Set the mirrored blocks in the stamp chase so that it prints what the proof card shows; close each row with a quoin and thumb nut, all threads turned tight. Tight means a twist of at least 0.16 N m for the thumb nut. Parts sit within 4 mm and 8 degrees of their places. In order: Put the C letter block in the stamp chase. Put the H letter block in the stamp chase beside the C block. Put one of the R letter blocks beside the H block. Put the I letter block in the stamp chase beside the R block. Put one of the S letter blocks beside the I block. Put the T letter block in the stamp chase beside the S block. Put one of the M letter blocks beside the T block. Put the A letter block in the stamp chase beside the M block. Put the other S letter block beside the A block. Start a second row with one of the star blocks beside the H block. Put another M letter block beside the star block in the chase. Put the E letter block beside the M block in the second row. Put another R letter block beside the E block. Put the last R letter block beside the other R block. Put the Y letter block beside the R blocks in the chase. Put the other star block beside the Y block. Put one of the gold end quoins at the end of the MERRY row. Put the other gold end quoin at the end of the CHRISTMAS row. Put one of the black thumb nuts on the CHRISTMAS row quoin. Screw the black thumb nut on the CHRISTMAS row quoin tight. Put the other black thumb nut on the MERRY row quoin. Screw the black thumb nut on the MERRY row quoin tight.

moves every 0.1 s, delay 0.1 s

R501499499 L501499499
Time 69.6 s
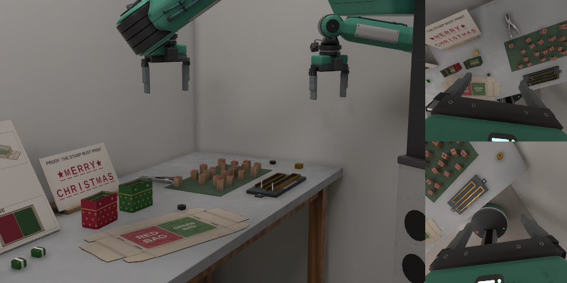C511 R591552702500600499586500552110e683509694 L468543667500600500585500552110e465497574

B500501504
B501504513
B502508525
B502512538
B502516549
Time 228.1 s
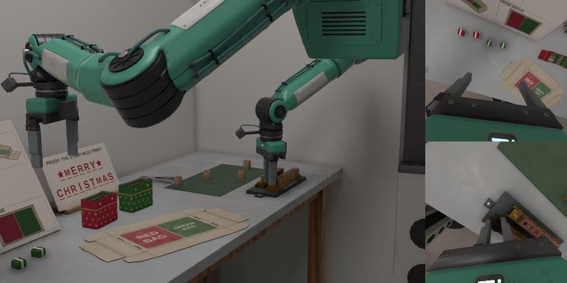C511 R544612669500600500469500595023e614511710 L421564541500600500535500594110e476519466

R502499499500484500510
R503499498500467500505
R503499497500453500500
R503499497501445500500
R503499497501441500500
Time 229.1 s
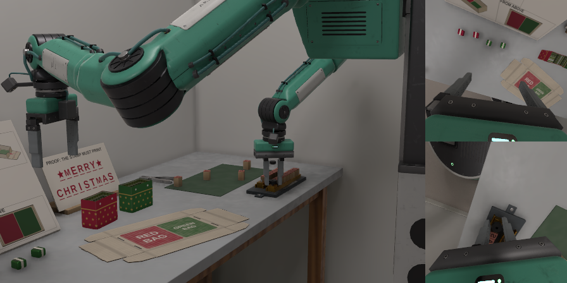C511 R546612667500600500401500488023e609506714 L421564541500600500535500594110e476519466

R498499500500545501500
R497499501500555501494
R498499502500559500500
R498499503500558500500
R499498503500551500500
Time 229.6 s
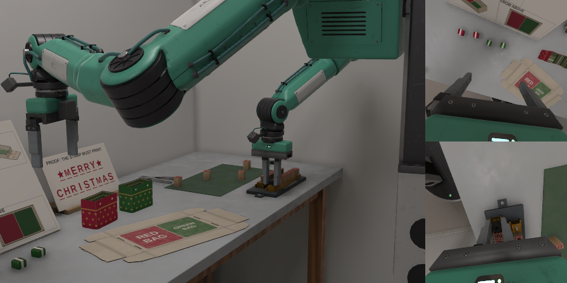C511 R544612668500600500421500561023e612509711 L421564541500600500535500594110e476519466

R500498502500538500510
R501498500500508500505e498499501
R502499498500477500500
R502499497500455500500
R503499497500445500500
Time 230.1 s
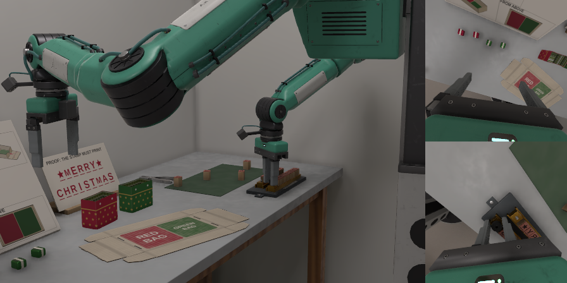C511 R544612668500600500448500585028e613510711 L421564541500600500535500594110e476519466

R504499497500441500500
R505500497500442500500
R504499498500449500500
R503499500500462500490
R501499500500493500500
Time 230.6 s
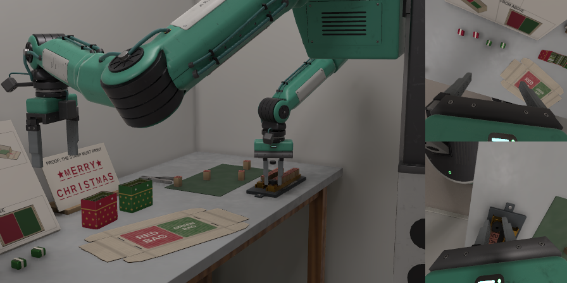C511 R546612667500600500400500501028e609506713 L421564541500600500535500594110e476519466

R499500500500523500500
R498500500500545500500
R497499501500555500500
R497499502500559500500
R498499503500558500500
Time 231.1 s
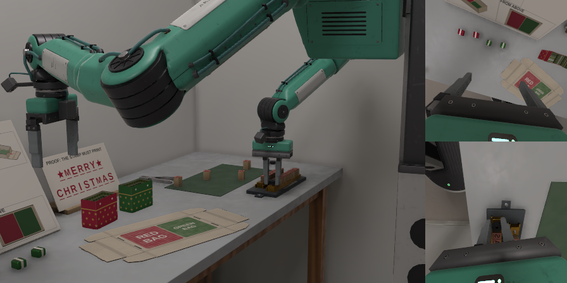C511 R545612667500600500409500542022e611508712 L421564541500600500535500594110e476519466

R499499503500551500500
R500499502500538500510
R501499500500507500506
R502499498500477500500
R502499497500456500500e489492507
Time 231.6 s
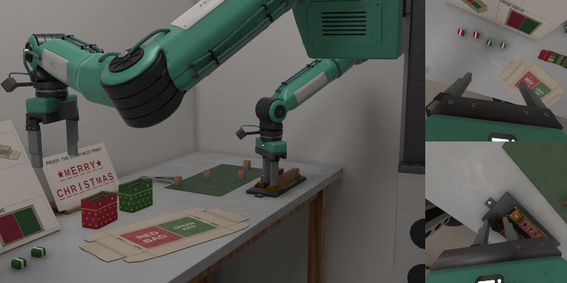C511 R544612669500600500459500591032e614511710 L421564541500600500535500594110e476519466

R503499497500445500500
R504499497500441500500
R505500497500442500500
R504499499500449500500
R503499500500462500490
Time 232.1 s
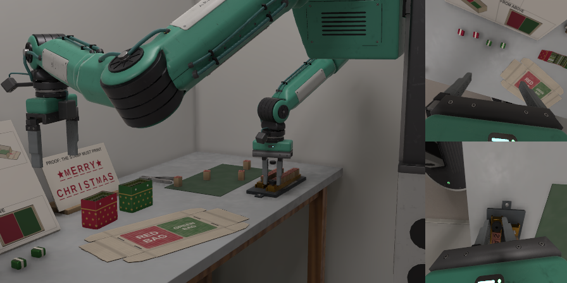C511 R546612667500600500402500519028e610506713 L421564541500600500535500594110e476519466

R501499499500492500500
R499499499500523500500
R498499500500545500500
R497499500500555500500
R497499501500559500494
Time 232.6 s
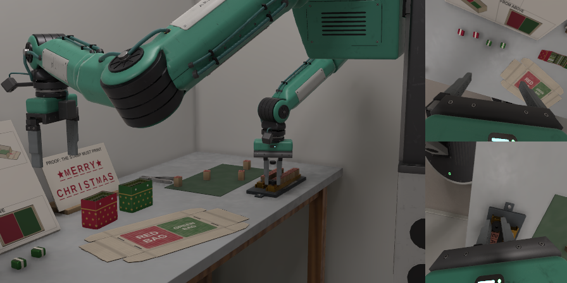C511 R545612668500600500402500522023e610507713 L421564541500600500535500594110e476519466

R498499502500558500500
R499499502500551501500
R499499502500541501500
R500499501500523500500
R500499500500508500500
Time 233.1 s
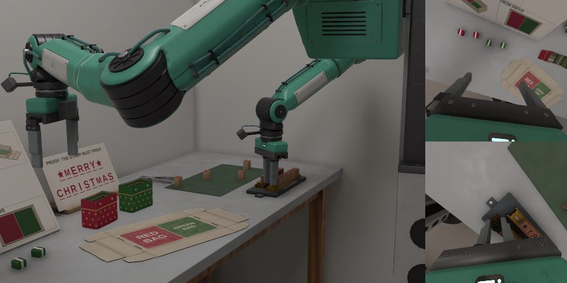C511 R544612669500600500462500593023e614511710 L421564541500600500535500594110e476519466

hold
hold
R501499499500484500510
R502499498500467500504
R503499497500453500500
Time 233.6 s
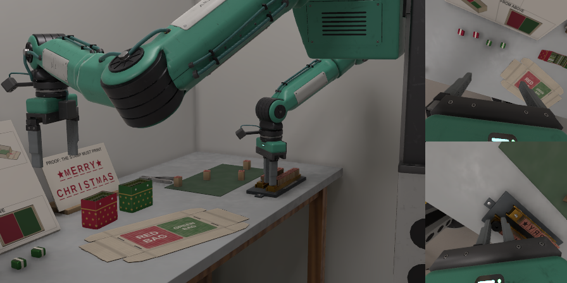C511 R544612669500600500461500592032e614511710 L421564541500600500535500594110e476519466

R504499496501445500500
R504499497501441500500
R504500498500442500500
R504500499500449500500
R504499499500463499491e492493505
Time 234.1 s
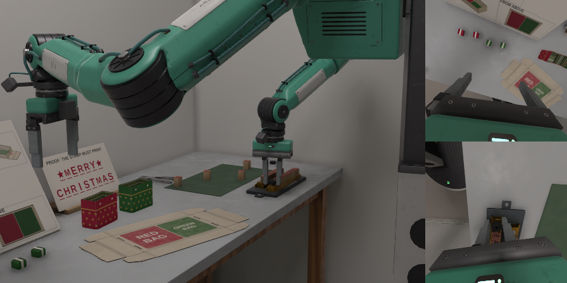C511 R545612667500600500402500518027e610507713 L421564541500600500535500594110e476519466

R502499499500493500500
R499499500500523500500
R498499500500544500500
R498499501500555500495
R498499502500559500500
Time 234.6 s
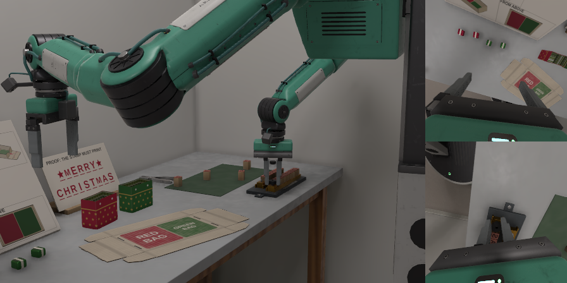C511 R545612667500600500402500522022e610507713 L421564541500600500535500594110e476519466

R498499503500558500500
R499499503500551500500
R500499502500538500510
R501499500500508500505
R502499498501477500500
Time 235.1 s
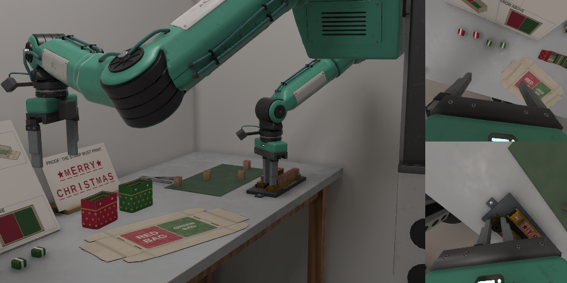C511 R544612669500600500461500592022e614511710 L421564541500600500535500594110e476519466

R503499497501455500500
R504499497500444500500
R505499497500440500500
R505499498500442500500
R504499499500449500500
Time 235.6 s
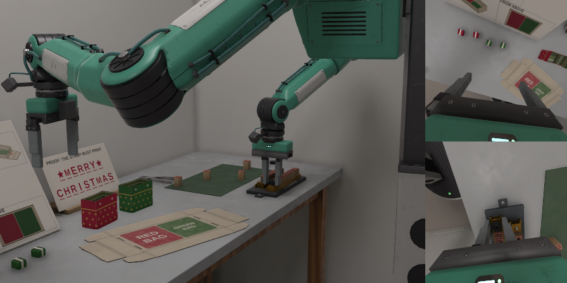C511 R545612668500600500408500539027e611508712 L421564541500600500535500594110e476519466

R503499499500462500491
R501499499500493500500
R500499499500523500500
R498499500500544500500
R497499500500555500494e503507496
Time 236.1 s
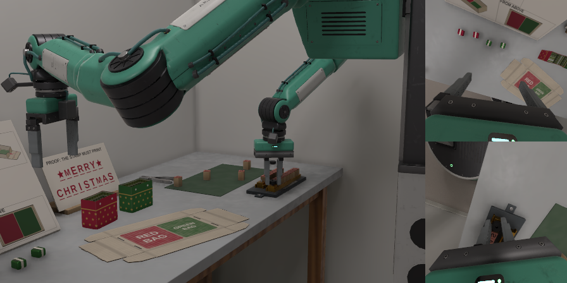C511 R546612667500600500400500503023e610506713 L421564541500600500535500594110e476519466

R497499501500559500500
R498499502500558500500
R498499502500551501500
R499499502500538501510
R500499500500507500505
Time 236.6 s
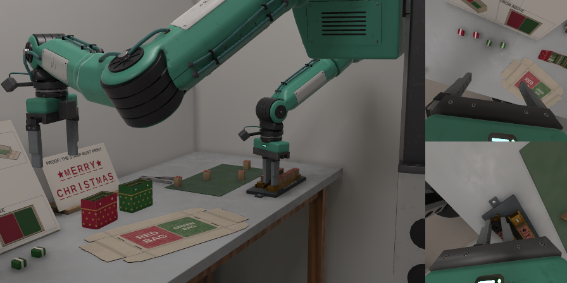C511 R544612668500600500450500587023e613510710 L421564541500600500535500594110e476519466

R502499498500477500500
R502499497500456500500
R503499497500445500500
R504499497500441500500
R505499497500442500500
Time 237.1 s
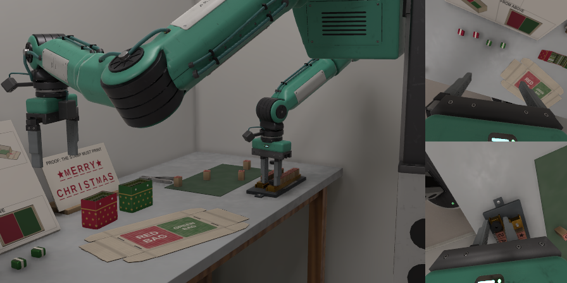C511 R545612668500600500418500558033e611508712 L421564541500600500535500594110e476519466

R504499499500449500500
R503499500500462500490
R501500500500493500500
R499500499500523500500
R498500500500545500500
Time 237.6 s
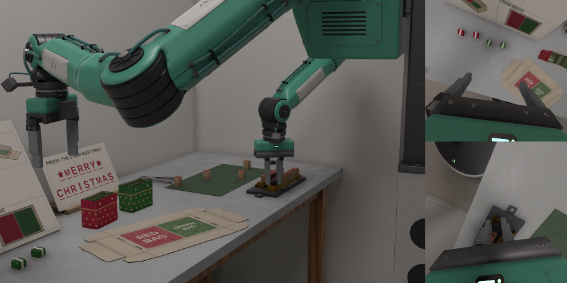C511 R546612667500600500400500490022e609505714 L421564541500600500535500594110e476519466

R497500501500556500495
R497500502500559500500
R498500502500558501500
R499500502500551501500e505506496
R499500502500540500500
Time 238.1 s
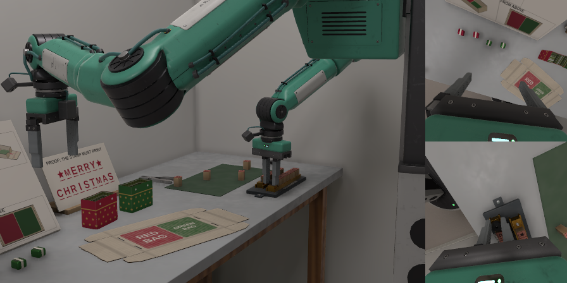C511 R544612668500600500435500576022e613510711 L421564541500600500535500594110e476519466

R500499501500523500500
hold
R501499500500501500500
hold
R501499500500498500510
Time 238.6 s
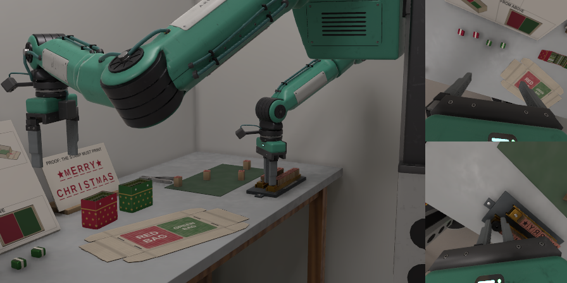C511 R544612669500600500468500595022e614511710 L421564541500600500535500594110e476519466

R501499499500485500505
R502499498501469500500
R503499497500454500500
R504500496500445500500
R504500497500441500500
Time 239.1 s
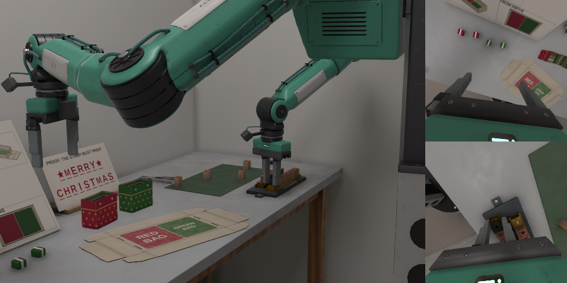C511 R545612668500600500425500567027e612509711 L421564541500600500535500594110e476519466

R504499497500442500500
R504499499500450500500
R503499499501462500491
R501499500501492500500
R499499499500523500500
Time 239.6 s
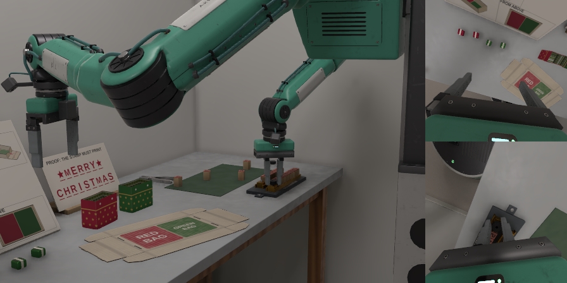C511 R546612667500600500401500487023e609505714 L421564541500600500535500594110e476519466

R498499500500545500500
R497499500500555500494
R497499501500559500500
R498499502500559501500
R499499502500551501500e505505496
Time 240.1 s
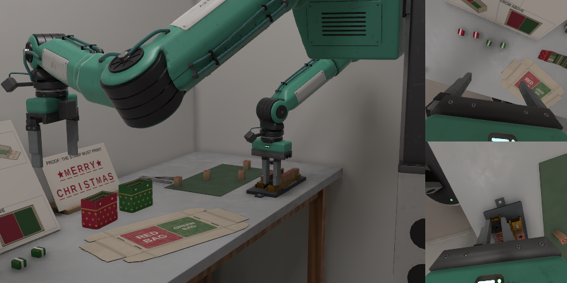C511 R544612668500600500428500569023e612509711 L421564541500600500535500594110e476519466

R500499502500537501510
R501499500500507500504
R501499498500477500500
R502499497500456500500
R503499497500445500500
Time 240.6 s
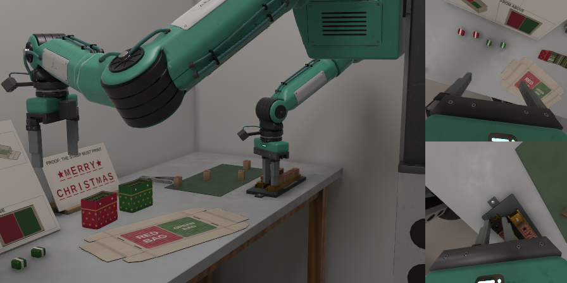C511 R544612668500600500441500581027e613510711 L421564541500600500535500594110e476519466

R504499497500441500500
R504499498500442500500
R504499499500450500500
R504499499500462500491
R502499499500492500500
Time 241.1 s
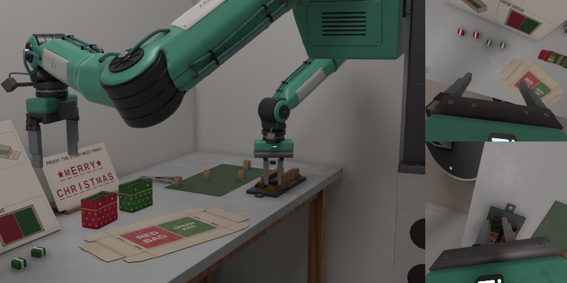C511 R546612667500600500400500494024e609506714 L421564541500600500535500594110e476519466

R499499499500523500500
R498499500500545500500
R497499501500555501496
R497499502500559500500
R498499502500558500500
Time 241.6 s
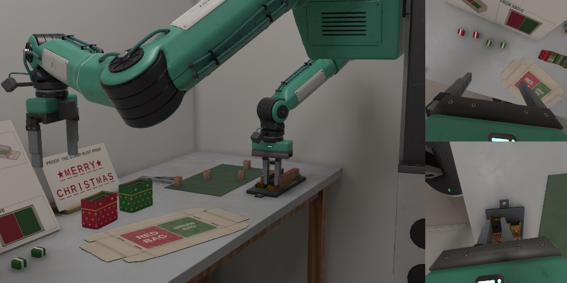C511 R545612668500600500414500552021e611508712 L421564541500600500535500594110e476519466

R499499502500551501500
R500499502500537501510
R501499500500507500506
R501499498500477500500
R502499497501456500500e489493506
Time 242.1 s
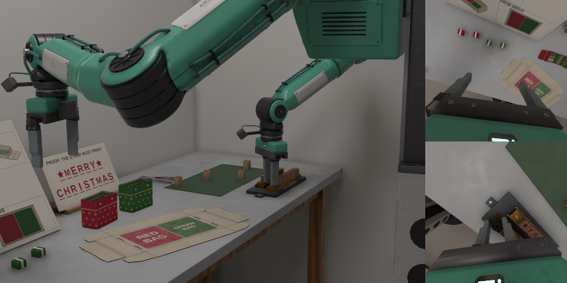C511 R544612668500600500454501589027e614511710 L421564541500600500535500594110e476519466

R503499497501445500500
R504499497500441500500
R505500497500442500500
R504499499500449500500
R503499500500462500490
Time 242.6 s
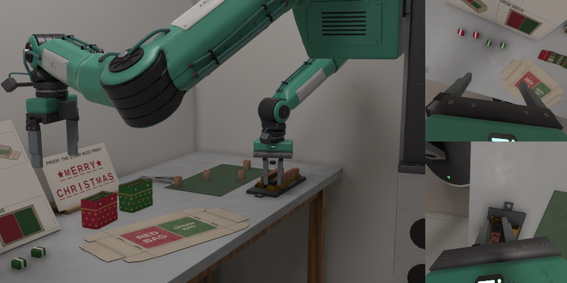C511 R546612667500600500400500509027e609506713 L421564541500600500535500594110e476519466

R501499500500493500500
R499500499500524500500
R498499500500545500500
R497499500500555500500
R497499501500559500494
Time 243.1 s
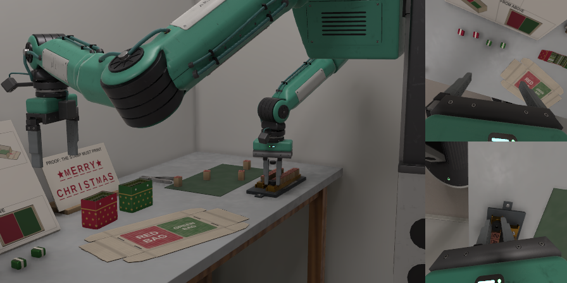C511 R545612668500600500405500532023e610507713 L421564541500600500535500594110e476519466

R498499502500558500500
R499499502500550501500
R499499502500540501500
R500499501500524500500
hold
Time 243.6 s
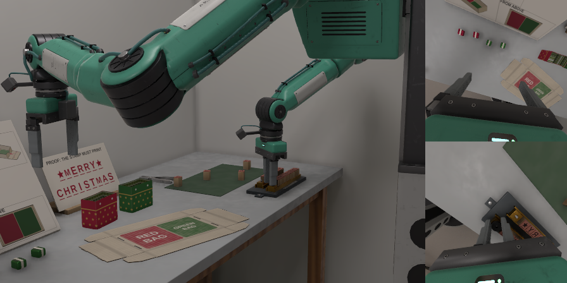C511 R544612669500600500466500594023e614511710 L421564541500600500535500594110e476519466

hold
hold
R501499499500484500510
R502499498500467500504
R503499497500453500500
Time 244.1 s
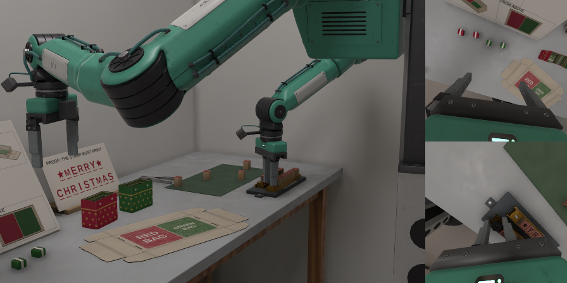C511 R544612669500600500454500589033e614511710 L421564541500600500535500594110e476519466

R504499496500445500500
R504499497500442500500
R504500498500442500500e488491507
R504500499501449500500
R503499500501463500491
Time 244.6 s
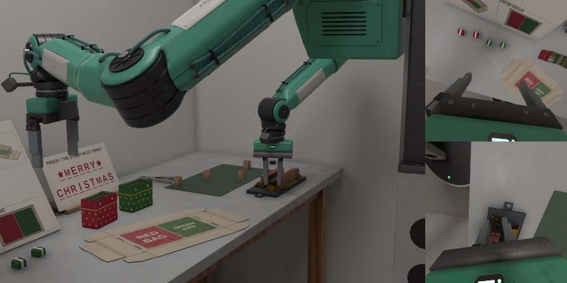C511 R546612667500600500400500509027e610506713 L421564541500600500535500594110e476519466

R502499499500493500500
R500499499500523500500
R498499500500544500500
R497499500500555500495
R497499501500560500500
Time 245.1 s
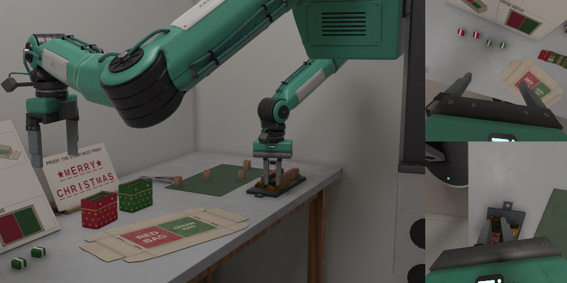C511 R545612668500600500405500532022e609507713 L421564541500600500535500594110e476519466

R498499502500558501500
R499499502500551501500
R500499502500539500510
R500499501500518500505
R501499499500498501500
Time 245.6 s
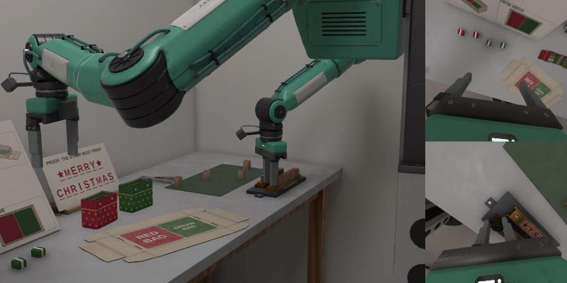C511 R544612669501600500464500593032e614511710 L421564541500600500535500594110e476519466

R501499499500489501500
R501499499500487500500
R501499499500487500500
R501499498500484500500
R502499497500468500500
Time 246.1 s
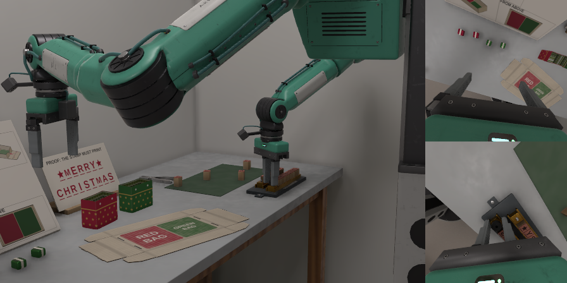C511 R544612668500600500447500585027e613510711 L421564541500600500535500594110e476519466

R503499497500451500500
R504499498500443500500
R504499498500442500500
R504499498501449500500
R503499499501462500491
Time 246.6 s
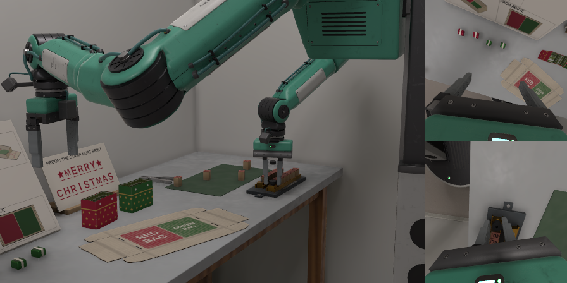C511 R546612667500600500400500509027e610507713 L421564541500600500535500594110e476519466

R502500500500493500500
R499500500500523500500e499502499
R498500500500544500500
R497500501500552500500
R498499501500543500495
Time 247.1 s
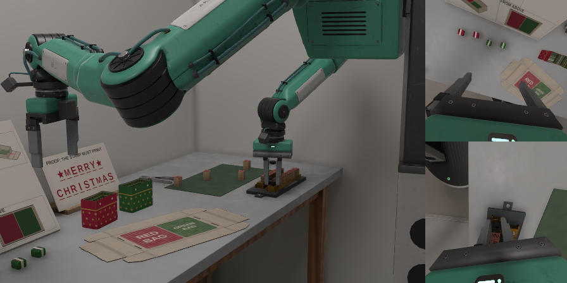C511 R545612667500600500405500531022e609506713 L421564541500600500535500594110e476519466

R499499501500529500500
R500499501500521500500
R500499501500520500500
R500499501500520500500
R500499501500521500500
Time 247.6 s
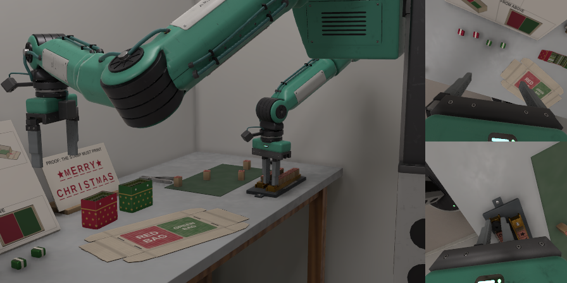C511 R544612668500600500433500574022e612509711 L421564541500600500535500594110e476519466

R500499502500527500500
R500499502500528501510
R501499500500505500505
R502499498500477500500
R502499497500456500500
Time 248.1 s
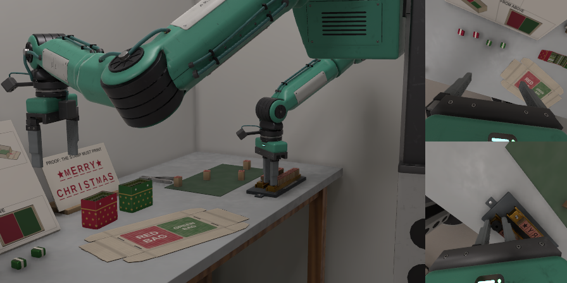C511 R544612668500600500454500589027e613510710 L421564541500600500535500594110e476519466

R503500497500445500500
R504499497500441500500
R505499497500442500500
R504499498500449500500
R503499500500463500490
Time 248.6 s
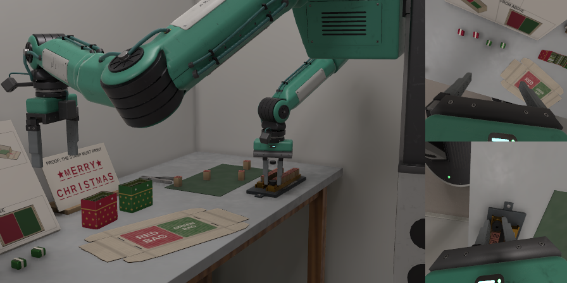C511 R546612667500600500400500509027e610507713 L421564541500600500535500594110e476519466

R501499500500493500500
R499499500500523500500
R498499500500544500500
R497499501500555500493
R497499502500559500504e504508495
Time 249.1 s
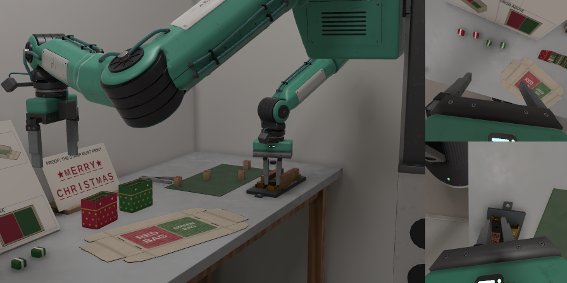C511 R545612667500600500405500532023e610507713 L421564541500600500535500594110e476519466

R498499502500556500500
R499499502500540500500
R500499501500523500500
R501499501500515500500
R501499501500513500500
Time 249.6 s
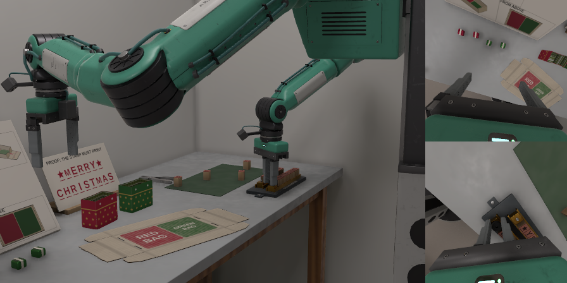C511 R544612668500600500452500588023e613510711 L421564541500600500535500594110e476519466

R501499501500512500500
R501499501500511500500
R501499500500507500500
hold
hold
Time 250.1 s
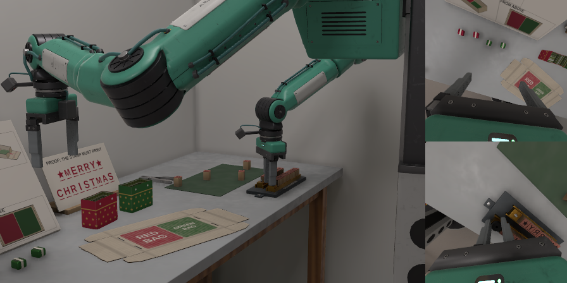C511 R544612669500600500469500595023e614511710 L421564541500600500535500594110e476519466

R502499499500484500510
R502499498500467500504
R502499497500453500500
R503499496500445500500
R504499497500441500500
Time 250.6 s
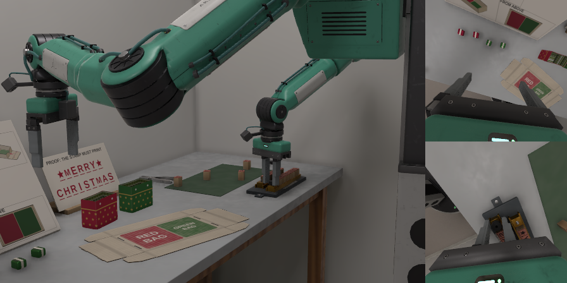C511 R545612668500600500425500566027e612509711 L421564541500600500535500594110e476519466

R505500497500442500500
R504500499500449500500
R503499500500463500490
R501499500500493500500
R500499499500523500500
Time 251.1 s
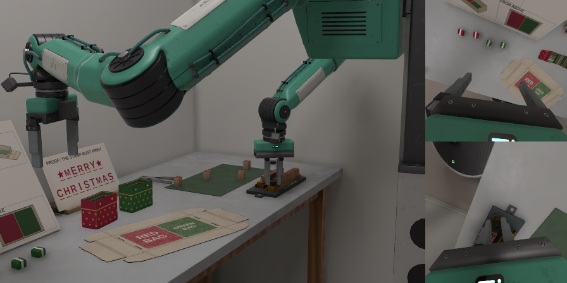C511 R546612667500600500401500487022e609505714 L421564541500600500535500594110e476519466

R498499500500544500500
R497499500500555500494
R497499501500559500500e504508495
R498499502500558500500
R499499502500551500500
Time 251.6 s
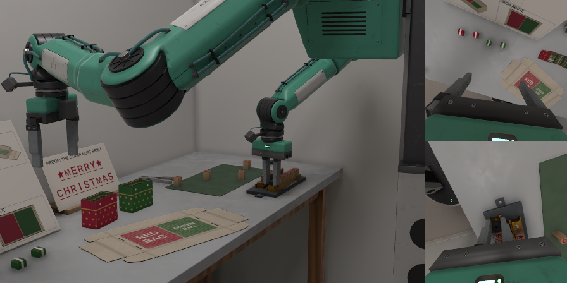C511 R544612668500600500428500569021e611508712 L421564541500600500535500594110e476519466

R499499502500538500510
R501499500500508500506
R502499498500477500500
R502499497500455500500
R503499497500445500500
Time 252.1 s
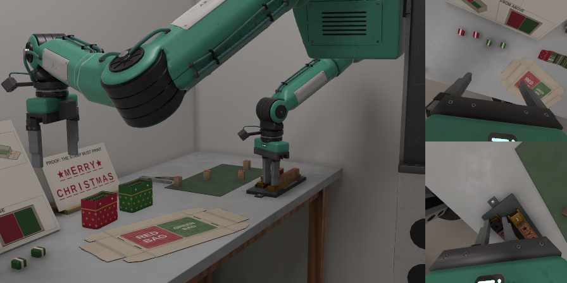C511 R544612668500600500441500581027e613510711 L421564541500600500535500594110e476519466

R504499497500441500500
R504499497501442500500
R504499498501449500500
R503499500500462500489
R501499500500493500500
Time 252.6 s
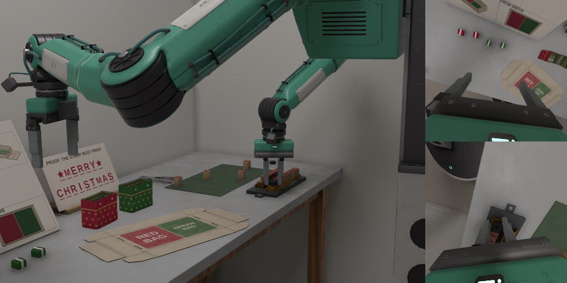C511 R546612667500600500400500494027e609506713 L421564541500600500535500594110e476519466

R499499500500523500500
R498499500500544500500
R497499501500555500500
R497499502500559501493
R498499502500559501504e506507495
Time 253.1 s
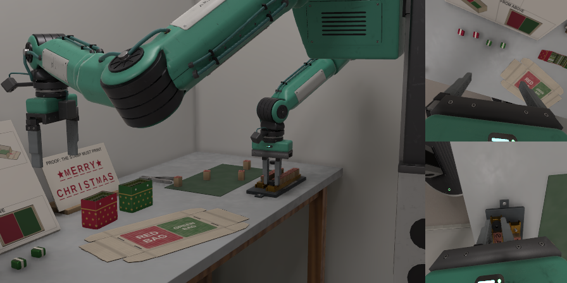C511 R545612668500600500414500551022e611508712 L421564541500600500535500594110e476519466

R499499502500551501500
R500499502500537500510
R501499500500508500505
R501499498500477500500
R502499497500455500500
